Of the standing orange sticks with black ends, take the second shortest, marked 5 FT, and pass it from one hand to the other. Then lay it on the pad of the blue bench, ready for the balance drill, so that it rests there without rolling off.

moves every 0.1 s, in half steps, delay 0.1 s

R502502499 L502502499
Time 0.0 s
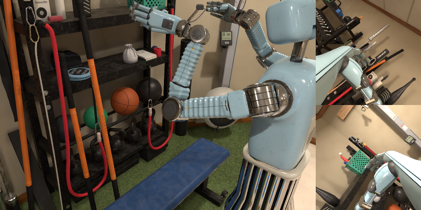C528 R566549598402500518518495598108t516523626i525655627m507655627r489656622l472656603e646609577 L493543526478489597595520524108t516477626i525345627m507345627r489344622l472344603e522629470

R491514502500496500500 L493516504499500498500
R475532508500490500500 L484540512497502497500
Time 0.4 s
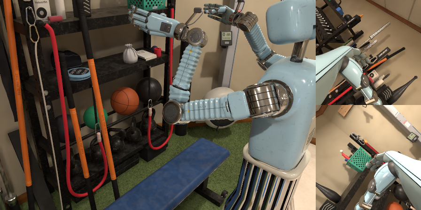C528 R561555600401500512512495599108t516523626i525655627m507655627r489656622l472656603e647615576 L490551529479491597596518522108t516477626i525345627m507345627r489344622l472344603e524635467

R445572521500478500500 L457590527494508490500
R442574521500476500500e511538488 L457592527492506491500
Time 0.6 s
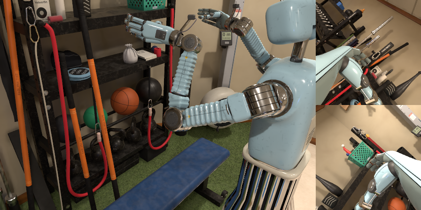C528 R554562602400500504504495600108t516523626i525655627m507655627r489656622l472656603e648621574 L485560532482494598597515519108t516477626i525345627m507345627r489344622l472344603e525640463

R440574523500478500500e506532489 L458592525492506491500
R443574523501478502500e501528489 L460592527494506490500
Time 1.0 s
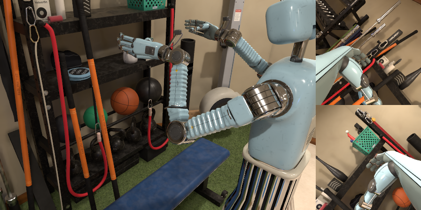C528 R543576605401500488488494599108t516523626i525655627m507655627r489656622l472656603e650628572 L477578537486500599599509514108t516477626i525345627m507345627r489344622l472344603e528647458

R443572523500480500500 L457592527492506491500e501510483
R449566520500480500500 L457592527492506488500e497506484
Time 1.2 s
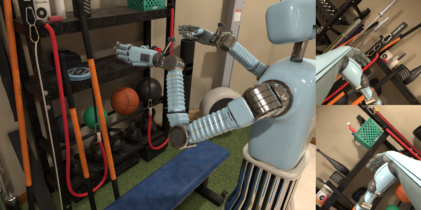C528 R536584607402500480480494598108t516523626i525655627m507655627r489656622l472656603e649632570 L472588541488503599599507511108t516477626i525345627m507345627r489344622l472344603e529650455

R458554515500484500500 L457592527494506490500e498502489
R471538512500490500500 L458592528492506491500e499500493
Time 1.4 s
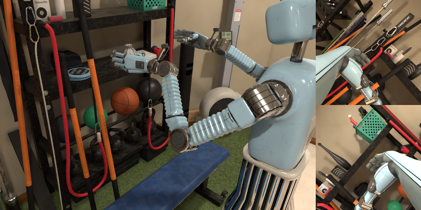C528 R531590609404500472472494596108t516523626i525655627m507655627r489656622l472656603e648633570 L468598544491506599600502509108t516477626i525345627m507345627r489344622l472344603e530652452

R484522506500494500500 L457592527492506491500e495496497
L457590527492504491500e493494501
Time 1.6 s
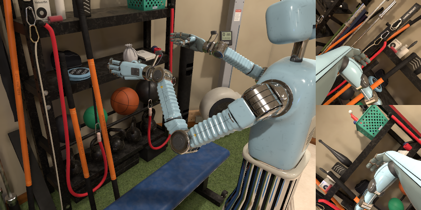C528 R528594610405500469469494595108t516523626i525655627m507655627r489656622l472656603e647634569 L463608547494509599600499506108t516477626i525345627m507345627r489344622l472344603e531653451

L460586527492504491500
R500500500 L463580524494506490500
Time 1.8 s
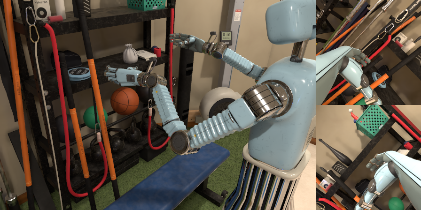C528 R527594610405500469469494595108t516523626i525655627m507655627r489656622l472656603e647634569 L458618550496512599600496504108t516477626i525345627m507345627r489344622l472344603e531654450

L470566521495504491500
L478546514496502495500
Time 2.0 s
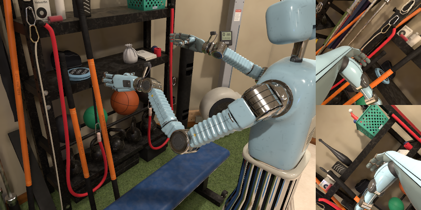C528 R527594610405500469469494595108t516523626i525655627m507655627r489656622l472656603e647634570 L454628553500515599600492501108t516477626i525345627m507345627r489344622l472344603e530653451

L488524508
L496508501
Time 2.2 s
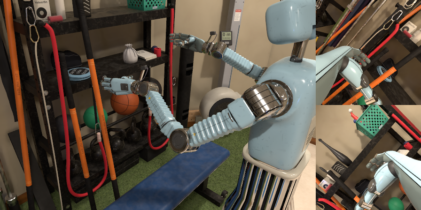C528 R527594610405500469469494595108t516523626i525655627m507655627r489656622l472656603e647634570 L453631554500515599600491501108t516477626i525345627m507345627r489344622l472344603e530653451

L500502500499500498500
hold
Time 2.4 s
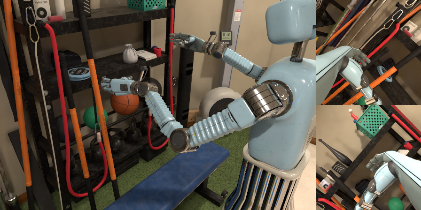C528 R527594610405500469469494595108t516523626i525655627m507655627r489656622l472656603e647634570 L452632554501516599600491501108t516477626i525345627m507345627r489344622l472344603e530652452

hold
hold
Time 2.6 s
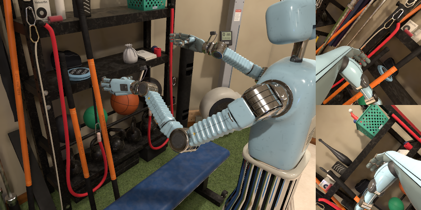C528 R527594610405500469469494595108t516523626i525655627m507655627r489656622l472656603e647634570 L452631554501516599600491501108t516477626i525345627m507345627r489344622l472344603e530652452

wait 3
R502504499
hold
hold
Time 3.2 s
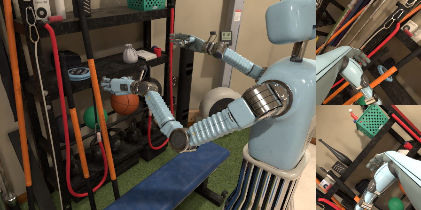C528 R528594610405500469469494595108t516523626i525655627m507655627r489656622l472656603e647634569 L452631554501516599600491501108t516477626i525345627m507345627r489344622l472344603e530652452

hold
R499504498 L500504500
R499508498e493502504 L500508500e498502507
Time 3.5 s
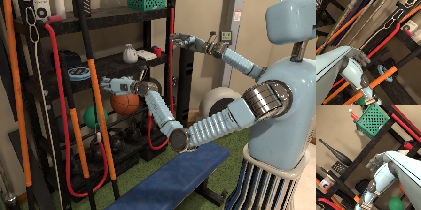C528 R528594610405500469469494595108t516523626i525655627m507655627r489656622l472656603e647634569 L452631554501516599600491501108t516477626i525345627m507345627r489344622l472344603e530652452

R500516500e487516500 L500516500e502514511
R500524500e486526499 L500524500e505524515
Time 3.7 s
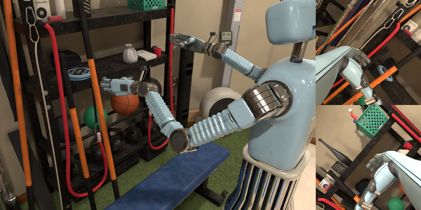C528 R527595610405500469469494595108t516523626i525655627m507655627r489656622l472656603e646635569 L452632554501516599600491501108t516477626i525345627m507345627r489344622l472344603e530653452

R500528500e487530500 L500530500e505530515
R500534500e487536500 L500536500e505536515
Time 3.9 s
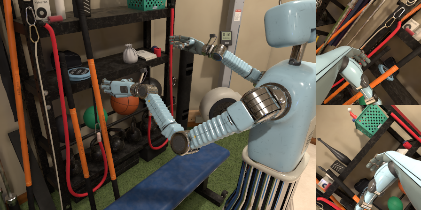C528 R527599610405500469469494595108t516523626i525655627m507655627r489656622l472656603e645641568 L452636554501516599600491501108t516477626i525345627m507345627r489344622l472344603e532658454

R500542500e486544502 L500540500e505540515
R500548500e486548499 L499546498e505544515
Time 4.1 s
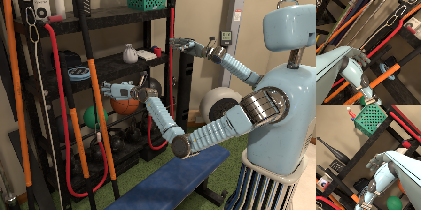C528 R527603610405500469469494595108t516523626i525655627m507655627r489656622l472656603e644647568 L452640554501516599600491501108t516477626i525345627m507345627r489344622l472344603e533663455

R500552500499500498500e486550499 L500552500e507546515
R500550500e487548500 L500552500e505546515
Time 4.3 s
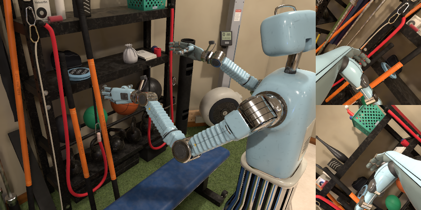C528 R527609611405501469469495595108t516523626i525655627m507655627r489656622l472656603e643654567 L452646554501516599600491501108t516477626i525345627m507345627r489344622l472344603e534669456

R499546498e487546503 L500548500e502544514
R499546498e488544505 L500546500e500544513
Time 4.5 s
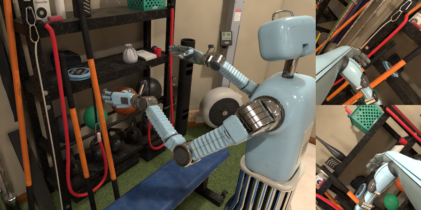C528 R527613610405501469469495595108t516523626i525655627m507655627r489656622l472656603e642657566 L452650554501516599600491501108t516477626i525345627m507345627r489344622l472344603e535672457

R500544500e488542505 L500544500e498542513
R500544500e490542506 L500542500e496542511
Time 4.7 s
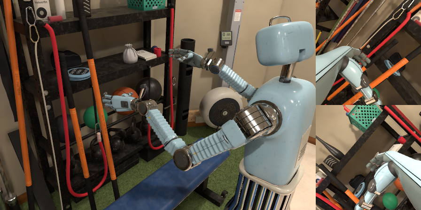C528 R527619611405501469469495595108t516523626i525655627m507655627r489656622l472656603e641666566 L452656554501516599600491501108t516477626i525345627m507345627r489344622l472344603e536680458

R499544498e490542506 L500542500e496542511
R500540500e488540508 L500542500e496542511
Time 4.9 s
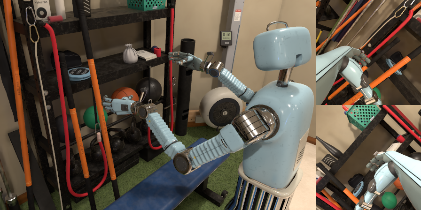C528 R527623610405501469469495595108t516523626i525655627m507655627r489656622l472656603e641668566 L452659554501516599600491501108t516477626i525345627m507345627r489344622l472344603e536683458

R500542500e488540508 L500544500e496542511
R500546500e490542506 L500546500499500498500e498542513
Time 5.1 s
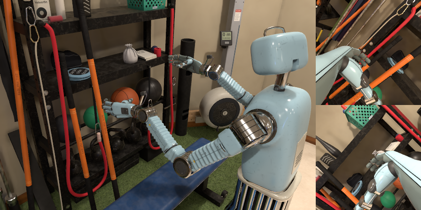C528 R527627611405501469469495595108t516523626i525655627m507655627r489656622l472656603e640674566 L452664554501516599600491501108t516477626i525345627m507345627r489344622l472344603e536688459

R500544500e490542506 L500544500e496542511
R500540500e489538509 L500540500e495542512
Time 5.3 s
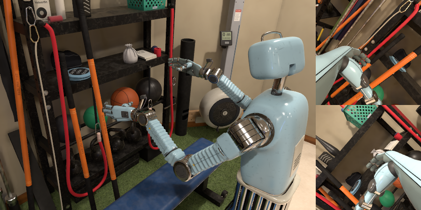C528 R527632611405501469469495595108t516523626i525655627m507655627r489656622l472656603e639680566 L452669554501517599599490501108t516477626i525345627m507345627r489344622l472344603e536694460

R499540498e488538510 L500540500e495542512
R500544500e488542508 L498544501e496544511
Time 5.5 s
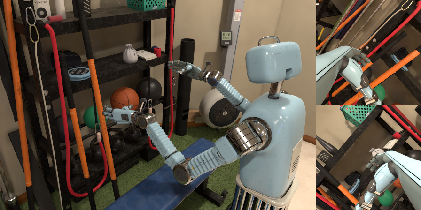C528 R527636611405501469469495595108t516523626i525655627m507655627r489656622l472656603e638685566 L452673554501517599599490501108t516477626i525345627m507345627r489344622l472344603e537699461

R500544500e488542508 L498544501e496544511
R500544500e488540510 L500542500e495544510
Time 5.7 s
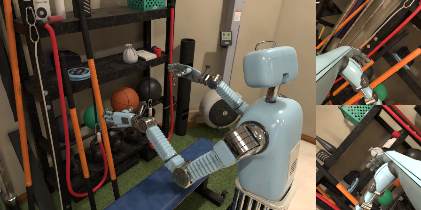C528 R527642611405501469469495595108t516523626i525655627m507655627r489656622l472656603e637694566 L452679554501517599599490501108t516477626i525345627m507345627r489344622l472344603e537707462

R500540500e488540510 L500542500e494544511
R500544500e488542510 L500546500e496546511
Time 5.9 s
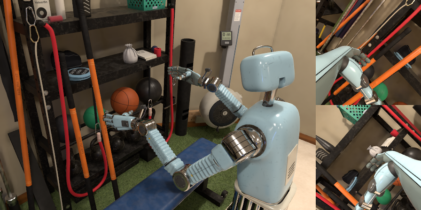C528 R527646611405501469469495595108t516523626i525655627m507655627r489656622l472656603e636699567 L452684554501517599599490501108t516477626i525345627m507345627r489344622l472344603e537712463

R499544498e488542510 L500546500e496546511
R499546498e487542509 L500544500e496546511
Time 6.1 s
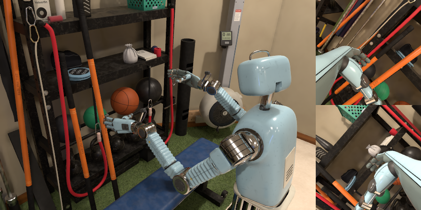C528 R527650611405501469469495595108t516523626i525655627m507655627r489656622l472656603e636702567 L452688554501517599599490501108t516477626i525345627m507345627r489344622l472344603e537715463

R500544500e487542509 L500542500e495544512
R500542500e486540512 L500542500e495544512
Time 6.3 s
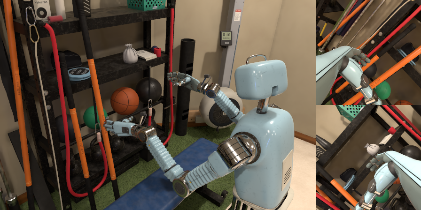C528 R527655611405501469469495595108t516523626i525655627m507655627r489656622l472656603e635708567 L452692554501517599599490501108t516477626i525345627m507345627r489344622l472344603e537721464

R500542500e486540512 L500544500e495544512
R500544500e486540512 L500544500e495544512
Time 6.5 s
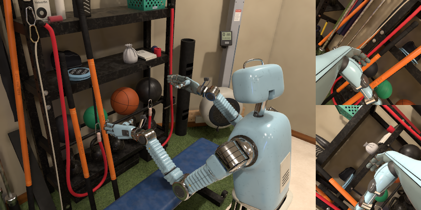C528 R527660611405501469469495595108t516523626i525655627m507655627r489656622l472656603e634716567 L452698554501517599599490501108t516477626i525345627m507345627r489344622l472344603e537729465

R500544500e486542512 L501544502e496544514
R500540500e485540513 L500540500e493544514
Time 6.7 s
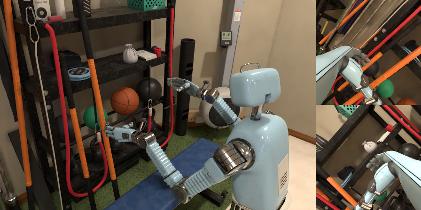C528 R527665611405501469469495595108t516523626i525655627m507655627r489656622l472656603e633722568 L452703554501517599599490501108t516477626i525345627m507345627r489344622l472344603e537734466

R502540499e485540513 L500540500e493544514
R500542497e485540513 L500540500e493544514
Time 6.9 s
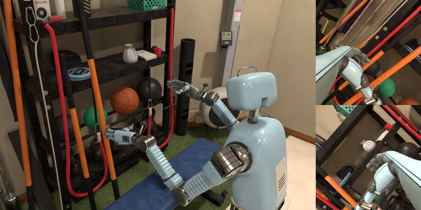C528 R527668611405501469469495595108t516523626i525655627m507655627r489656622l472656603e633724568 L452706554501517599599490501108t516477626i525345627m507345627r489344622l472344603e537737467

R500542500e485540513 L500542500e493544514
R500542500e485540513 L500544500e495544515
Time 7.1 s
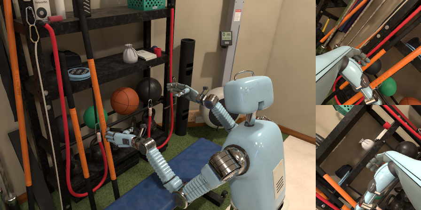C528 R527673611405501469469495595108t516523626i525655627m507655627r489656622l472656603e632730568 L452710554501517599599490501108t516477626i525345627m507345627r489344622l472344603e537742468

R499542498e483540514 L500542500e495544515
R500542500e483542514 L500542500e495544515
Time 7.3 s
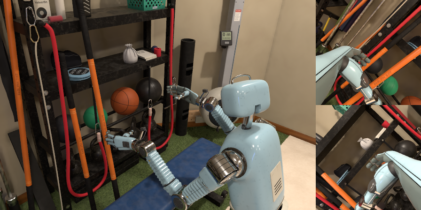C528 R527677611405501469469495595108t516523626i525655627m507655627r489656622l472656603e631735569 L452715554501517599599490501108t516477626i525345627m507345627r489344622l472344603e538748469

R502542499e483540514 L500540500e493544517
R502540499e483540514 L502540499e493544517
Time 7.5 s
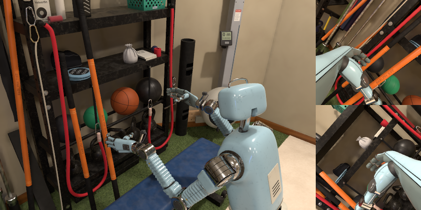C528 R527683611405501469469495595108t516523626i525655627m507655627r489656622l472656603e629744569 L452720554501517599599490501108t516477626i525345627m507345627r489344622l472344603e538756471

R502540499e481540514 L502540499e494544518
R500540497e481542514 L500540500e496544520
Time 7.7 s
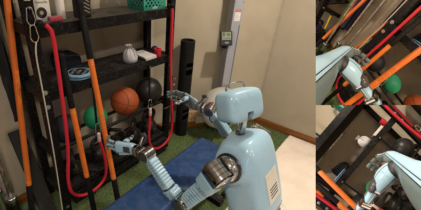C528 R527687611405501469469495595108t516523626i525655627m507655627r489656622l472656603e628749570 L452724554501517599599490501108t516477626i525345627m507345627r489344622l472344603e538761472

R502536499e479540515 L500536500e494542521
R502530499e477534520 L500530500501500502500e490540522
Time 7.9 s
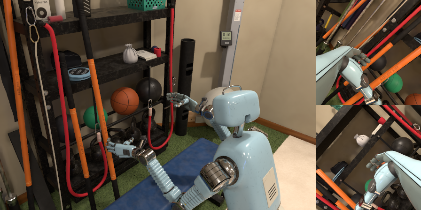C528 R527691611405501469469495595108t516523626i525655627m507655627r489656622l472656603e626755570 L452728554501517599599490501108t516477626i525345627m507345627r489344622l472344603e538766473

R500524497e477528520 L502524499e490534522
R502518499e479518515 L502518499e493522519
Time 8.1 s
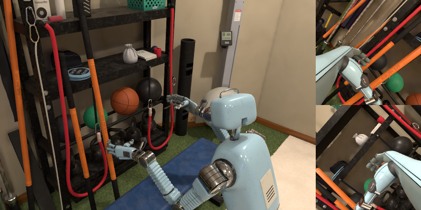C528 R527693610405501469469495595108t516523626i525655627m507655627r489656622l472656603e624759571 L452731554501516599600490501108t516477626i525345627m507345627r489344622l472344603e538771475

R502510499501500502500e484508509 L502508499e497508518
Re487500506 Le497500515
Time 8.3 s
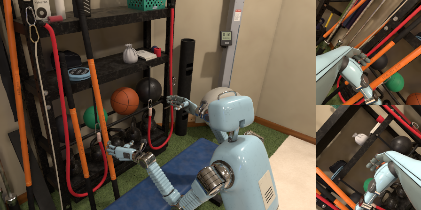C528 R527694610405500469469495595108t516523626i525655627m507655627r489656622l472656603e624760572 L452731554501516599600490501108t516477626i525345627m507345627r489344622l472344603e538772476

R500504500 L500504500
hold
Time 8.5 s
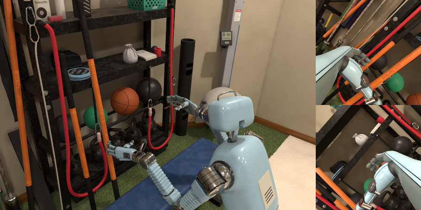C528 R527694610405500469469495595108t516523626i525655627m507655627r489656622l472656603e623762571 L452731554501516599600490501108t516477626i525345627m507345627r489344622l472344603e538773477

hold
hold
R500510500e487498506 L500510500
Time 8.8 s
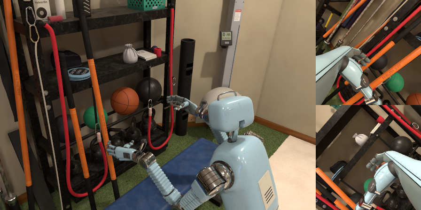C528 R527694610405500469469495595108t516523626i525655627m507655627r489656622l472656603e623762571 L452731554501516599600490501108t516477626i525345627m507345627r489344622l472344603e538773477

R498524501e472518501 L498524501e509510526
R497542503499500498500e459540498 L498544501e517528541
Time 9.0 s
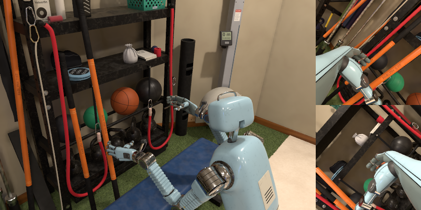C528 R528695610405500469469494595108t516523626i525655627m507655627r489656622l472656603e622762571 L452732554501516599600491501108t516477626i525345627m507345627r489344622l472344603e538773477

R497556503e457552500 L498556501e514538541
R497554500e462552501 L500554500e510540536
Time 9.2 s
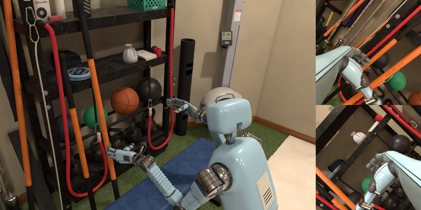C528 R527701611405501469469496595108t516523626i525655627m507655627r489656622l472656603e619767569 L452738554501517599600490501108t516477626i525345627m507345627r489344622l472344603e541776480

R500544497e464546504 L500544500e506538534
R503530497e463538516 L502528499e497532537
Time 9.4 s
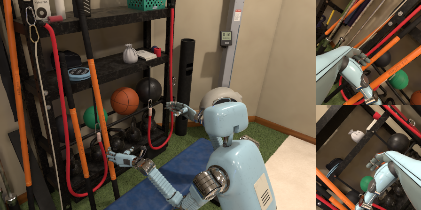C528 R527706611405501469469496595108t516523626i525655627m507655627r489656622l472656603e616775568 L452744554501517599600490501108t516477626i525345627m507345627r489344622l472344603e544782483

R505510496501500502500e465520520 L502510499e496518535
Re476500515 L502498499
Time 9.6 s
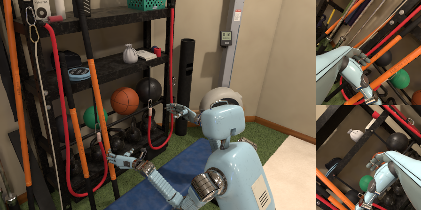C528 R527709611405501469469495595108t516523626i525655627m507655627r489656622l472656603e613780568 L452746554501516599600490501108t516477626i525345627m507345627r489344622l472344603e544786486

hold
hold
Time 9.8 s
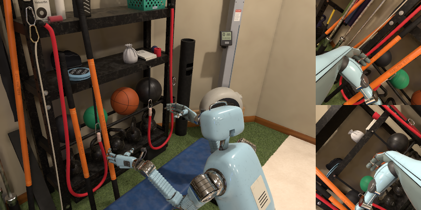C528 R528708610405500469469494595108t516523626i525655627m507655627r489656622l472656603e610781568 L452745554501516599600491501108t516477626i525345627m507345627r489344622l472344603e544786488

hold
L483512517t500498500i500502500m500502500r500502500l500501501e473498497
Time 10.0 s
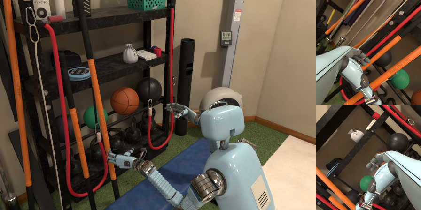C528 R528708610405500469469495595108t516523626i525655627m507655627r489656622l472656603e611781568 L452745554501516599600490501108t516477626i525345627m507345627r489344622l472344603e544786488

L465520536501498502500t500492502i500512500m500512500r500512500l500509503e447498485
L448528550t500490502i500512500m500512500r500512500e428492481
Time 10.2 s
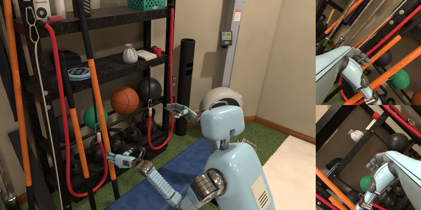C528 R528708610405500469469495595108t516523626i525655627m507655627r489656622l472656603e611781568 L450746556500516599600491501108t516476626i525346627m507346627r489346622l472345604e543787487

L439530561t500490500i500512500m500512500r500512500l500512501e416482485
L434532565498498501500t500493499i500505500m500505500r500505500l500504499e411472489
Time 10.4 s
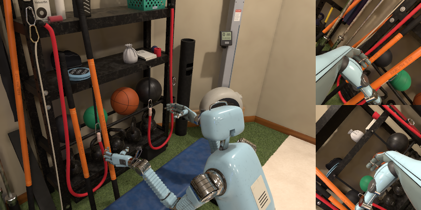C528 R528708610405500469469495595108t516523626i525655627m507655627r489656622l472656603e611781568 L444749563500516599600491501096t516469628i525356627m506356627r489356622l472354607e536786484

L433534563i500505500m500505500r500505500l500504499e412464496
L432534562e427458513
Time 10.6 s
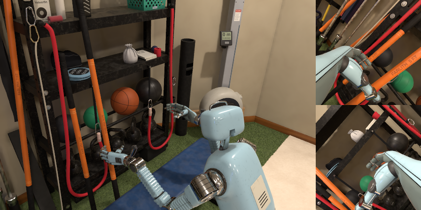C528 R528708610405500469469495595108t516523626i525655627m507655627r489656622l472656603e611781568 L435753572499516599600492502089t516466628i525361627m506360627r489360622l472358606e522782482

L432532562500498500500t500497499e445452534
L442528555t500498500e460452545
